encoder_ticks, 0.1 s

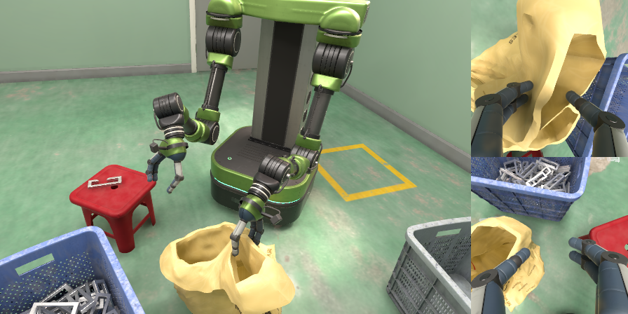R joints -8 25 112 28 -99 111, 644 -121 463, 45 -13 -89, -18 -98 6, 60, tips 0 -39 145, 12 38 146, -12 38 146. L joints -3 14 107 5 -55 167, 681 184 382, 44 3 -90, 88 -23 42, 54, tips 0 34 145, 12 -33 147, -12 -40 146. Torso joints 26. Camera 1189 381 1053, -75 -35 -56, -45 89 5
1961,2329,3319,2366,923,3312,60,0,-39,145,12,38,146,-12,38,146,2009,2204,3262,2108,1421,3948,54,0,34,145,12,-33,147,-12,-40,146,26

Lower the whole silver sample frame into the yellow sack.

1961,2329,3319,2366,923,3312,60,0,-39,145,12,38,146,-12,38,146,2009,2204,3262,2108,1421,3948,50,0,34,145,12,-33,147,-12,-32,147,26
